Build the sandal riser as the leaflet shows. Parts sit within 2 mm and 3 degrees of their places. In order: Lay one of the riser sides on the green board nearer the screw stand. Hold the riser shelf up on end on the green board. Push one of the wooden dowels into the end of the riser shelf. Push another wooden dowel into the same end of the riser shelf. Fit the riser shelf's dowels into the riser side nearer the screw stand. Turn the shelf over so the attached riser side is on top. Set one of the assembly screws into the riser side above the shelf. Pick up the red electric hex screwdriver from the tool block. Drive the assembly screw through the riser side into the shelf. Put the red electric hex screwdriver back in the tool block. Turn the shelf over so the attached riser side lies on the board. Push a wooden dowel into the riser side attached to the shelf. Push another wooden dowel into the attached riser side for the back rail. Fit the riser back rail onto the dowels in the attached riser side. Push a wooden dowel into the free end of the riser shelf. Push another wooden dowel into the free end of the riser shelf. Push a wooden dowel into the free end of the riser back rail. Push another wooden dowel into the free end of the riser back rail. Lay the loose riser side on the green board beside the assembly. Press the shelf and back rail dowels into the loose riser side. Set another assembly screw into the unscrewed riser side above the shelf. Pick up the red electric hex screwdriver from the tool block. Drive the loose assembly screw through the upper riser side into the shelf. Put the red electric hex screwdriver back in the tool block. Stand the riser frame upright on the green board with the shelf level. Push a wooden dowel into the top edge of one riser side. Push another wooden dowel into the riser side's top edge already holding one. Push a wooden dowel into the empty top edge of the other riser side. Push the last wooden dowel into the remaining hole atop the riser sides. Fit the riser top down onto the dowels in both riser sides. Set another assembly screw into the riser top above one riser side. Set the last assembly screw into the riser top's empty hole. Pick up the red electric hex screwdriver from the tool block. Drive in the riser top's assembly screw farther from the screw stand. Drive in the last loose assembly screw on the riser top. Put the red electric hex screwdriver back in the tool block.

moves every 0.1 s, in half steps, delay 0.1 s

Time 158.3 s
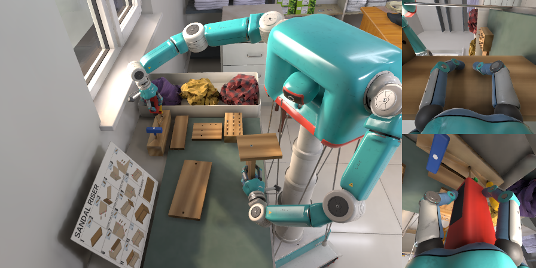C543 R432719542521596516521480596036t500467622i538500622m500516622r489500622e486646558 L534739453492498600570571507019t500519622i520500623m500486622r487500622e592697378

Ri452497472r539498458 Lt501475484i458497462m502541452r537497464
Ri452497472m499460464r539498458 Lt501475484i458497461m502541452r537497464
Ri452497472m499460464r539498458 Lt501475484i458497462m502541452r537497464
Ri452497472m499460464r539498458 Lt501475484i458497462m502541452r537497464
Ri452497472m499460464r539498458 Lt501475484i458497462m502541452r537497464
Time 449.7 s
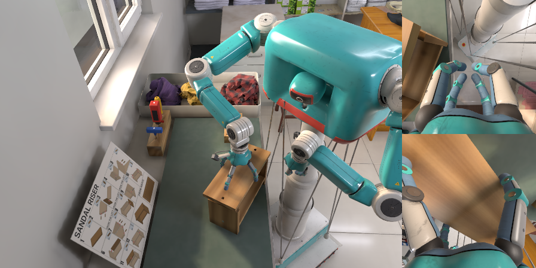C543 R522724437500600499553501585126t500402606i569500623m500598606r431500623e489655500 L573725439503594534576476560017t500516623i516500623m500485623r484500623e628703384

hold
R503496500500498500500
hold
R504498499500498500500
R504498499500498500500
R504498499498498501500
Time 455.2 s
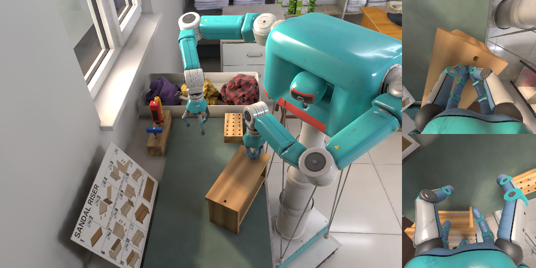C543 R484709493500600500597500525047t500457624i567500623m500518624r432500623e481637564 L538725459499600500577501564000t500506624i508500624m500494624r492500623e573673395

Rt500512500 L502506499t500467469i458500452m500542451r542500452
Rt500513500 L502486499499500498500t500468470i458500453m500541453r542500453
Rt500514500 L500474500
Rt500514500 L501470502i459500454
Rt500507497i488500502m500490495r512500502 L501480502
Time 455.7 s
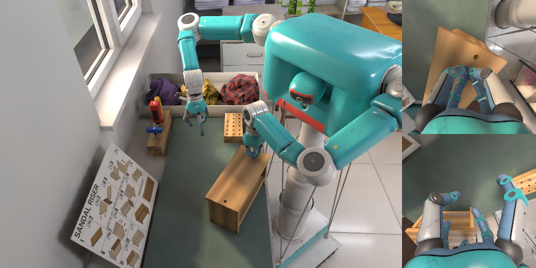C543 R484709493500600500597500525029t500473624i567500623m500516624r432500623e481638563 L537723459500600500577500564000t500504622i506500622m500496622r494500622e573672395

Rt500519489i460500499m500472481r540500499 Li459500453
Rt500503500i494500500m500501501r506500500
Ri496500498m500509504r504500498
R501498502i499500498r500500498
Rm500508503r507500498 Lt500471473i461500458m500538458r539500458
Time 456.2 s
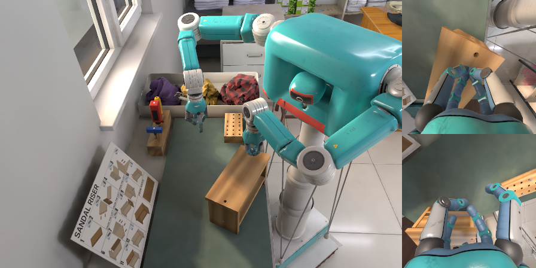C543 R484709493500600500597500525008t500486622i550500625m500508620r450500625e481638563 L537721459500600500577500564000t500504622i506500623m500496622r494500623e572671395

Ri489500499r510500499 Lt500476480i467500469m500533469r534500469
Ri488500500r512500500 Lt500481486i474500479m500526479r527500479
Ri488500500r512500500 Lt500487491i482500487m500518487r519500487
Ri488500500r512500500 Lt500494496i491500495m500509495r509500495
Ri488500500r512500500 Lt500498498i496500498m500504498r504500498
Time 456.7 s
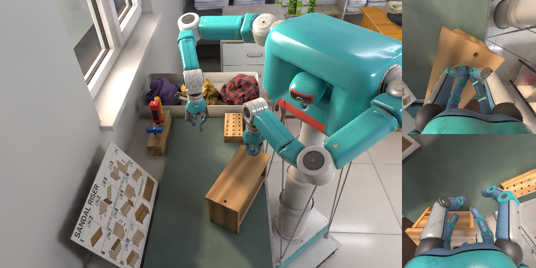C543 R484709493500600500597500525018t500484623i536500623m500515623r463500623e481638563 L537721459500600500577500564000t500505623i506500623m500495623r494500623e572671395

Ri488500500r512500500 L500498497i496500498
Ri488500500r512500500 L493494488m500504497r505500497
Ri489500500r512500500 L482486471r505500497e504496486
Rt500514492i482500491m500481489r518500491 L463478445502500499500
Rt500501500i497500500m500501501r503500500 L450474422
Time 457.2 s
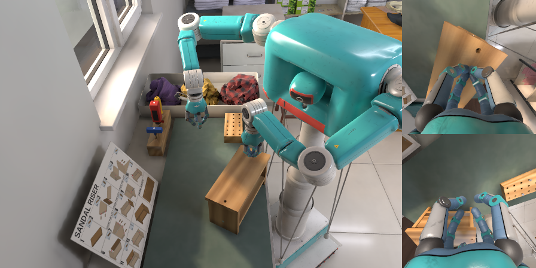C543 R484709493500600500597500525018t500484623i520500623m500515623r479500623e481637563 L535720456500600500577500564000t500506623i508500624m500494623r492500624e572670393

Rt500498501i500500501m500503502r501500501 L441472406500498497500
L438472399500498497500
Rm500505502 L438480396e506476469
L441492396
L451512408498500501500
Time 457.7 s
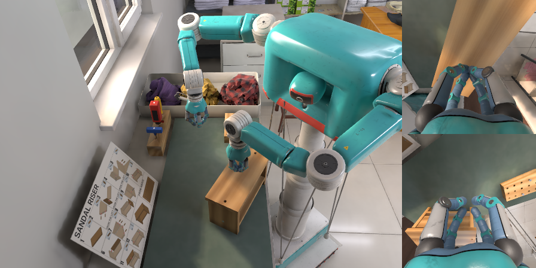C543 R484709493500600500597500525016t500485623i516500623m500515623r484500623e481638563 L519713431502600501576498564000t500506623i508500624m500493623r492500623e574662383

L461528424498502504500
L478542451498502504500
L491548474
L501546492
L504540499498500501500
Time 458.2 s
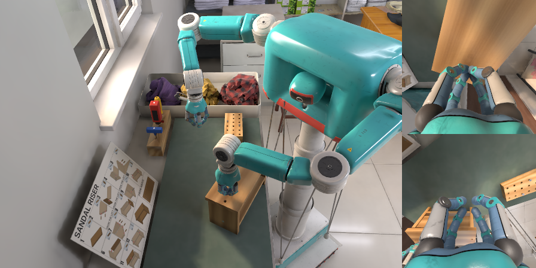C543 R484709493500600500597500525017t500485623i516500623m500516623r484500623e481638563 L510722414500600500577499564000t500506623i508500624m500493623r492500623e575662381

L506532501i496500498
L506534501t500497498i496500498
L506530501t500491494i487500493m500513492r513500493
L506520501t500478485i471500477m500530476r530500477
L504502502t500469472i460500457m500540456r540500457
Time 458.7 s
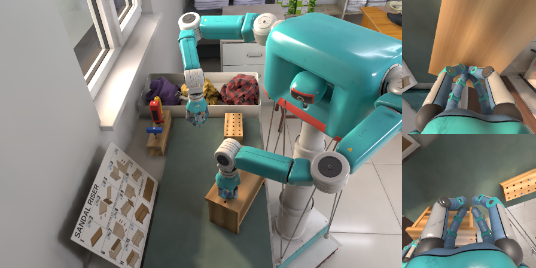C543 R484709493500600500597500525017t500485623i516500623m500516623r484500623e481638563 L510725413499600500577501564000t500506622i508500622m500494622r492500622e575664382

L503484500t500469472i460500456m500540455r541500455
L500472500i460500456
L500468503t500501502i501500502m500499502r499500502
L501482504t500500502i499500502m500501502r502500502
Lt500499501i497500501r503500501
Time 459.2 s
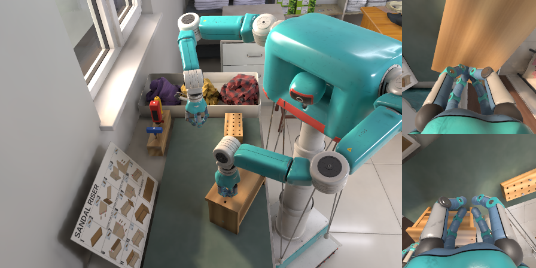C543 R484709493500600500597500526017t500485623i516500623m500516623r484500623e481638563 L510721413500600500577500564000t500504622i506500622m500495622r494500622e575662381

L500496500t500488493i482500489m500517489r518500489
Lt500474481i464500470m500535470r536500469
Lt500471476i461500462m500538461r539500461
Lt500478483i469500473m500531473r531500473
R505502509500500497500 L503496503500504503500t500485489i477500483m500523483r523500483
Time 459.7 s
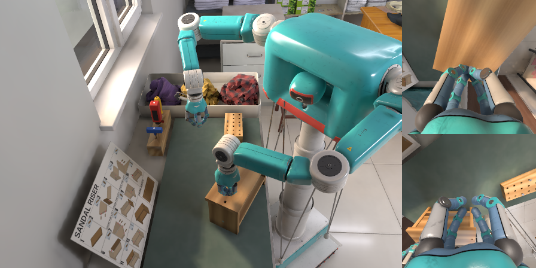C543 R484709493500600500597500525017t500485623i516500623m500516623r484500623e481638563 L510721413500600500577500564000t500504623i506500623m500496623r494500624e574661381

R509510524499500496500 L508492506500512503500t500492494i487500491m500513491r514500491
R516524549498502491500 L513488513499526506500t500497498i495500497m500505497r505500497e511504488
R524540576499502486500 L518480519499542511500t500497498i495500497m500505497e515502480
R533550597499502486500 L523478525497552515500
R539556605498500488500 L527478524496556514500
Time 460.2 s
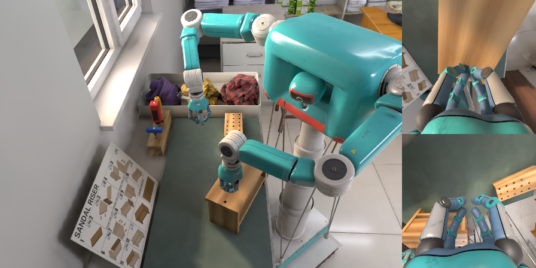C543 R488716505508600499597492525017t500485623i516500623m500516623r484500623e485637572 L512718416493600500590506544000t500506623i508500624m500494624r492500624e577661378

R545560605 L527478524496560514500
R549560602500500500500 L525480524495560517500
R559560597501500504500 L526484523494560515500
R568560592502500509500 L526486523494560515500i494500497e518492478
R574560584502498512500 L525488521493560514500e518496480
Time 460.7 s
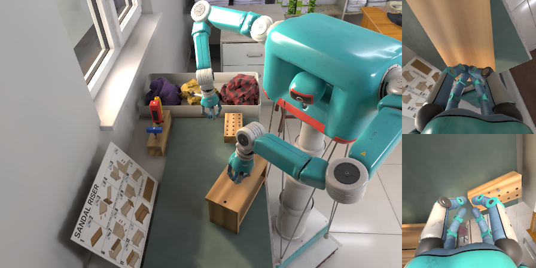C543 R501733532510600499596491525018t500485623i516500623m500516623r484500623e496635589 L519714422480598503597520490000t500506623i508500624m500494624r492500624e581658371

R575556576502498512500 L524492519493560514500r506500497
R565546558500498510500 L525494518490560513500
R549532538499500508500 L525496518490562513500
R528516521499500506500 L521500516492562512500m500505496r506500496
R509506508 L521504516490560510500e502478490
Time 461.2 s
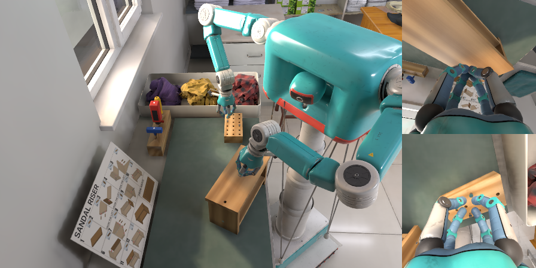C543 R517746548501600499597499525018t500485623i516500623m500516623r484500623e504639597 L525712428471595510573529437000t500506623i508500624m500494624r492500624e585656366

R501500502 L518506516489558509500e482432494
L515508516491554508500r506500497e457362507
Re499500498 L513510513492550506500t500497497e443338534
L512518508494542505500e450372549
L509530505495532504500t500497498e459428551
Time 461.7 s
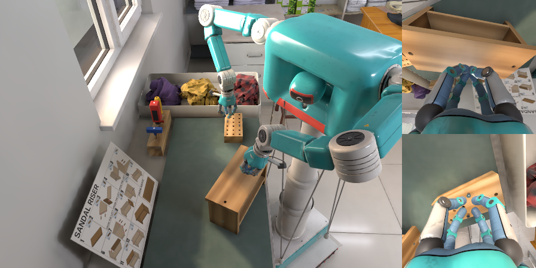C543 R518746548501600499597500525018t500485623i516500623m500516623r484500623e504640597 L529716431470594517531526408000t500506623i508500624m500494623r492500624e578631368

L507534502497518503500i495500497e470472540
L504534502e479498528
L501528502m500505498e485508517
L501522502e489508514
L503514500e494504508
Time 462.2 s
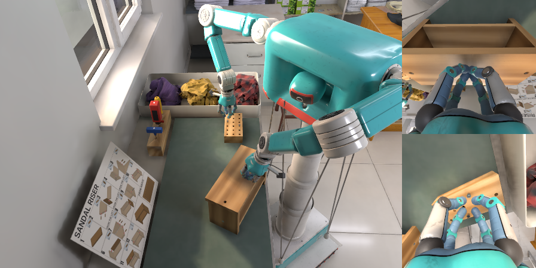C543 R517746548501600499597500525018t500485623i516500623m500516623r484500623e504640597 L530724432471594518520525405000t500506623i508500624m500494623r492500624e571623377

L503508500e495502507
L502508499499500498500t500483489i477500483m500524482r525500482
Lt500473478i464500465m500537463r538500463
Lt500469471i460500454m500541452r542500452
Li460500455m500540453
